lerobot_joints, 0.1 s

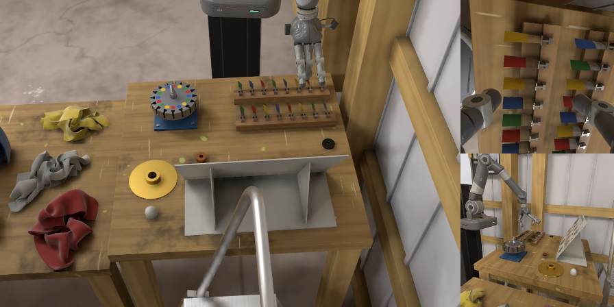R joints -16 13 24 126 -31 39 35, 440 268 113, 21 3 -98, 96 18 21, 85, tips 0 -55 176, 30 124 157, 0 53 178, -30 124 157. Torso joints 749. Base. Camera 1717 162 1217, -63 -7 -77, -8 100 -3
{"j1.pos": -16.5, "j2.pos": 12.8, "j3.pos": 24.2, "j4.pos": 125.7, "j5.pos": -30.9, "j6.pos": 39.1, "j7.pos": 35.5, "grip.pos": 56, "thumb_x.pos": 0.0, "thumb_y.pos": -55.1, "thumb_z.pos": 176.0, "index_x.pos": 30.3, "index_y.pos": 124.5, "index_z.pos": 157.0, "middle_x.pos": 0.0, "middle_y.pos": 52.7, "middle_z.pos": 177.9, "ring_x.pos": -30.3, "ring_y.pos": 124.5, "ring_z.pos": 157.0, "t1.pos": 749.3, "forward.pos": 0.0, "left.pos": 0.0, "turn_left.pos": 0.0}

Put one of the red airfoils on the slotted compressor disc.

{"j1.pos": -23.9, "j2.pos": 17.7, "j3.pos": 20.6, "j4.pos": 126.1, "j5.pos": -38.1, "j6.pos": 34.4, "j7.pos": 51.7, "grip.pos": 56, "thumb_x.pos": 0.0, "thumb_y.pos": -55.2, "thumb_z.pos": 176.2, "index_x.pos": 30.3, "index_y.pos": 125.2, "index_z.pos": 156.2, "middle_x.pos": 0.0, "middle_y.pos": 52.9, "middle_z.pos": 177.8, "ring_x.pos": -30.3, "ring_y.pos": 125.2, "ring_z.pos": 156.2, "t1.pos": 749.3, "forward.pos": 0.0, "left.pos": 0.0, "turn_left.pos": 0.0}
